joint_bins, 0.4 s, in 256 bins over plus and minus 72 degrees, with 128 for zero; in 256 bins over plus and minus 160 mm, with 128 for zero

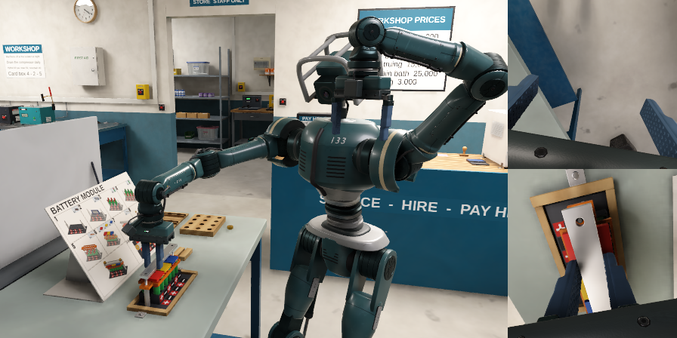R joints 79 17 -79 46 -103 89 -7, 619 -182 105, -1 -1 -100, 57 -82 1, 25. L joints -8 138 44 99 -36 104 -141, 330 255 494, 0 0 -100, 0 100 0, 110. Torso joints 455. Base. Camera 1078 711 610, -67 -71 -23, -73 68 1

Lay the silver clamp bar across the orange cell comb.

126 127 127 127 127 126 127 0 128 128 128 128 128 128 128 255 128 128 128 128
